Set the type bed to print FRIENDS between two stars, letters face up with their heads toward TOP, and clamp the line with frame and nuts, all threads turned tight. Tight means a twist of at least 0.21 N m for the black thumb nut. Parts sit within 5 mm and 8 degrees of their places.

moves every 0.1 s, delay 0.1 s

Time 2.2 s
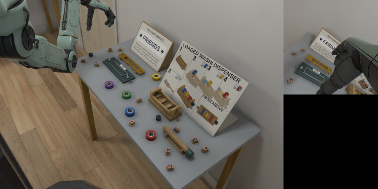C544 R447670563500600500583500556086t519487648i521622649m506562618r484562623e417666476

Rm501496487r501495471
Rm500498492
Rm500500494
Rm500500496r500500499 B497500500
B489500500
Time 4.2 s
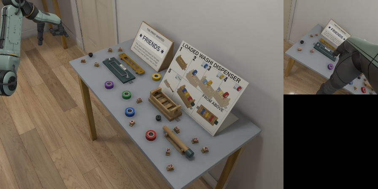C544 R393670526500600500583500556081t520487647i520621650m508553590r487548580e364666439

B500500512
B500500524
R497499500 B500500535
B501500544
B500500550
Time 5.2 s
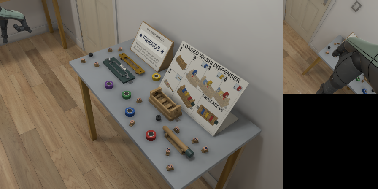C544 R339670535500600500562500578081t520487647i520621650m508553590r487548580e335666443

B500500553
B500500546
B500500537
R501500500 B500500527
B500500517
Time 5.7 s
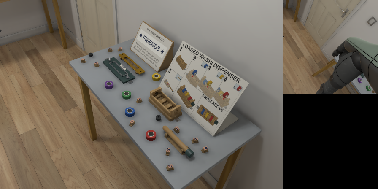C544 R307670532500600500547500588081t520487647i520621650m508553590r487548580e321666441

R503500500 B501500507
B505500501
B513500499
B521500499
B529500499
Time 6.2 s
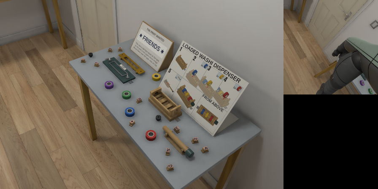C544 R306670534500600500545500589081t520487647i520621650m508553590r487548580e323666445

B537500499
B544500500
B549500500
B553500499
B557500499
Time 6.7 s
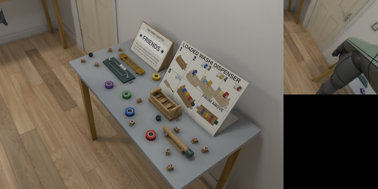C544 R317670556500600500545500589081t520487647i520621650m508553590r487548580e334666467

B560500500
B560500500
B561500499
B559500499
B557500500
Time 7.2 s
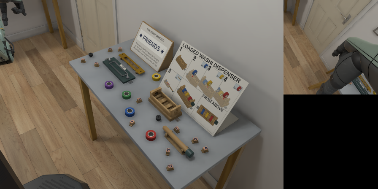C544 R332670585500600500546500589081t520487647i520621650m508553590r487548580e350666497

B553500500
B548500500
B542500500
B536500500
B528500499
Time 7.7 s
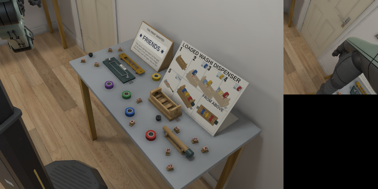C544 R345670610500600500546500589081t520487647i520621650m508553590r487548580e361666520

B520500499
B512500500
hold
hold
R512502495t500501500i499500500
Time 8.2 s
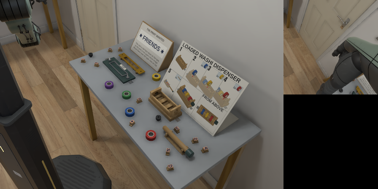C544 R348670616500600500546500589081t520487647i520621650m508553590r487548580e364666525

R527507491500501500500t500504501i500497500
R542512487t500507501i500494500
R552514482500502500500t500509501i500491500
R556515477500502500500t500510500i500490500
R556515474500502500500t500510500i500490500
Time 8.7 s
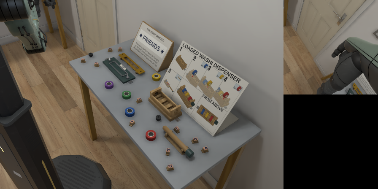C544 R368675609500600500548500588067t520496649i519612650m508553590r487548580e377677516

R555515472499502500500t500511500i500490500
R555515471499502499500t500511500i500490500
R554515469500502499500t500511500i500489500
R553515466500502500500t500511500i500489500
R552515464499502500500t500510500i500489500
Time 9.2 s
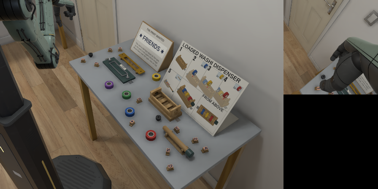C544 R398684592500600501551499586042t520513649i520595650m508553590r487548580e391688499

R550515463499502499500t499510500i500489500
R549515462499502499500t500510500i500494500
R548515460499502499500t500510500i500495500
R546515459500502499500t501505499i501492498m500500499r500500499
R545514458500502499500t500499500i500498500m500499500r501500500
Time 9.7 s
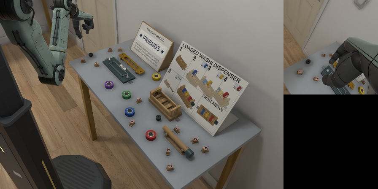C544 R425692570500600500553500585020t519528649i520583650m508553590r487548580e397694479

R543514456499503500500t499500500m500500501r500500501
R540515456t500505499i500497499m500501500r499500500
R537514458500502499500t500501500i500501500m500501500r499500500
R535513458t500501500i500499500
R533513458499502499500i500503501
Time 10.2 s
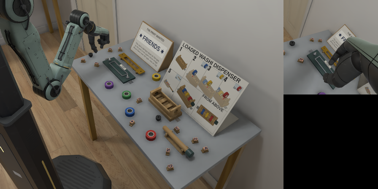C544 R447700545499600501556500583017t519530648i520580650m508553589r486548580e394696462

R532513458
R530513458499502499500
R528513459499502499500
R527513459499502499500
R526514457499502500500
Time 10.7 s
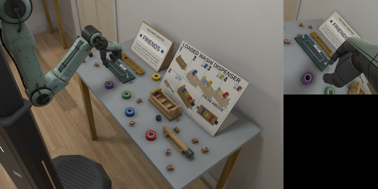C544 R464707522500600501559499581018t519530648i521582650m508553589r486548580e388696456

R526514456499502500500
R526514455499502499500
R525514454499502499500
R524515452499502500500
R523516450499502500500
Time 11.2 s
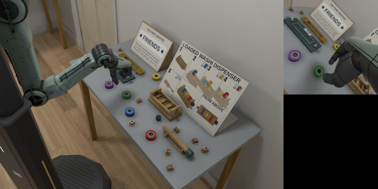C544 R477715496500600501561499579018t519530648i521582650m508553589r486548580e387696458

R522517449499502500500
R521518447498503500500
R521520445498503500500
R519523447
R515525454499502500500
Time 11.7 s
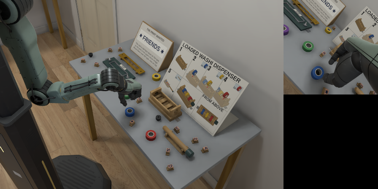C544 R488725466500600502565499576018t519530648i521582650m508553589r486548580e395696457

R510524468
R506520482498501500500
R503512493
R501504499
hold
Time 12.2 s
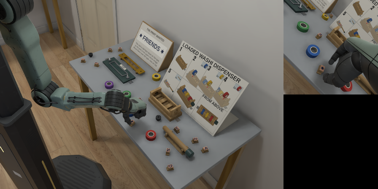C544 R492735454500600501566500575018t519530648i521582650m508553589r486548580e397696456

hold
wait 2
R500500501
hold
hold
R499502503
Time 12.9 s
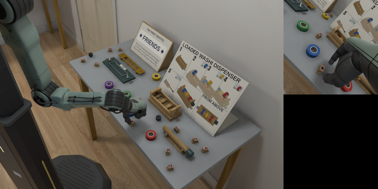C544 R492735454500600500566500575018t519530648i521582650m508553589r486548580e397696456

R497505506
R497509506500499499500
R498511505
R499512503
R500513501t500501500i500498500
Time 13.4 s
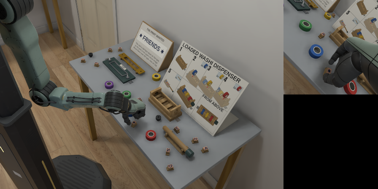C544 R491741457501600500566500576018t519530648i521582650m508553589r486548580e394696457

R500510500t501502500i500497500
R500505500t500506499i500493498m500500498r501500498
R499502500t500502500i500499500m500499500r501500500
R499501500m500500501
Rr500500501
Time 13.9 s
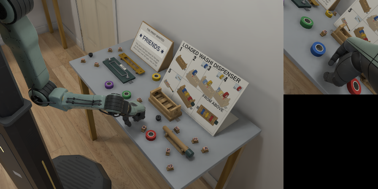C544 R491743457501600500566499576014t519533648i521579650m508553590r487548580e394696458

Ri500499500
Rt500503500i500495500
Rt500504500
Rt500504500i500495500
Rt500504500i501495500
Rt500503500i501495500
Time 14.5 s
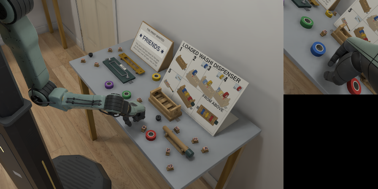C544 R491743457501600500566499576005t520538648i521572650m508553590r487548580e394696458

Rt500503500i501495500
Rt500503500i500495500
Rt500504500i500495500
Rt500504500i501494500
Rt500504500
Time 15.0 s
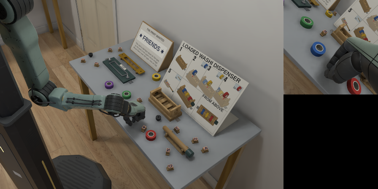C544 R491743457501600500566499576000t520543648i522565651m508553590r487548580e394696458

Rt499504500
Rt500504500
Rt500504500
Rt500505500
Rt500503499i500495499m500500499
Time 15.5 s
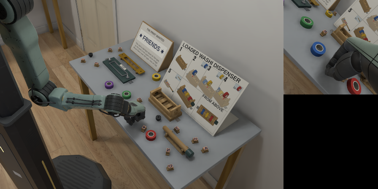C544 R491743457501600500566499576000t520547649i523563651m508553590r487548580e394696458

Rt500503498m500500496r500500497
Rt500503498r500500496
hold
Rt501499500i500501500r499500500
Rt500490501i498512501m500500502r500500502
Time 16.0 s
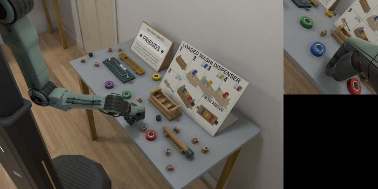C544 R491743457501600500566499576000t519547648i522563650m508553586r487548576e394696458

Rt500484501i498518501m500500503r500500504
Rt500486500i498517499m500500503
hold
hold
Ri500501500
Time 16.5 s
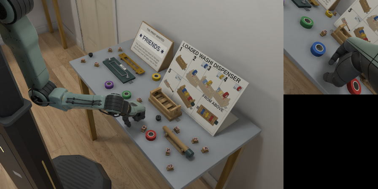C544 R491743457501600500566499576017t520531648i520582650m508553589r487548580e394696458

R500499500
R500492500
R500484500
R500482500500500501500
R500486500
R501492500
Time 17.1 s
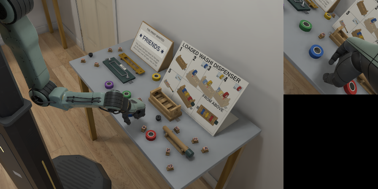C544 R491737457500600500565500576017t520531648i520581650m508553589r487548580e395696457

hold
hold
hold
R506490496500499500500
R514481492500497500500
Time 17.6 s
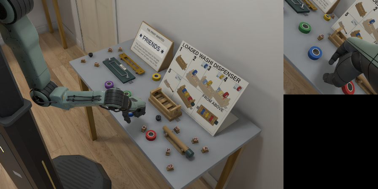C544 R492734456500600500565500576017t520531648i520581650m508553589r487548580e397696456

R526487484500494500500
R534499479499492500500
R528510483499494500500
R516516491500497500500
R505511497
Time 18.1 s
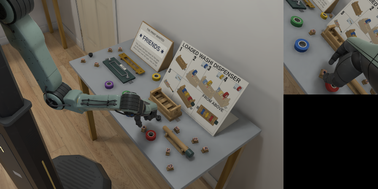C544 R505735448499600500557500582017t520531648i520581650m508553589r487548580e414693450

hold
R499500500
hold
hold
hold
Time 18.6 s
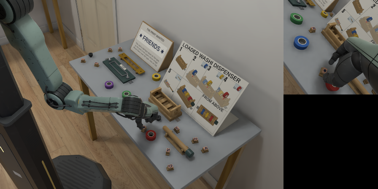C544 R505735448500600500557500582017t520531648i520581650m508553589r487548580e413693450

R500504501
R500509501
R500513500
R501514500500499500500t500501500
R501512500t500502500
